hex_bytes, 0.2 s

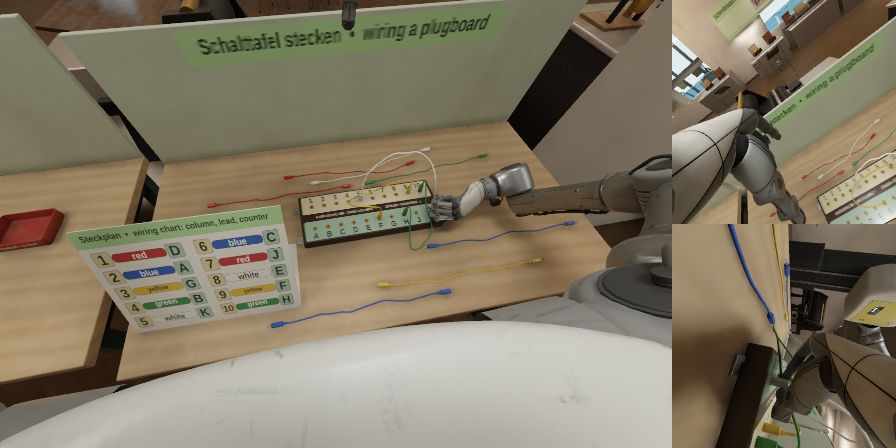R 287 641 446, -78 48 40, -49 -7 -87, 4, tips 18 37 121, 18 67 123, 7 47 75, -11 44 67. L 11 137 440, 0 100 0, 18 0 -98, 73, tips 9 10 133, 16 -112 134, 6 -47 80, -11 -44 71. Base. Head -10 59. Camera 1497, 0 86 51, 100 0 0

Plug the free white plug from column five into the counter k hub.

800800800800800800DB07FD7E08028008158078007F78288017F382E80080080080080080049C800800800800800800800800800800800800800800800800800
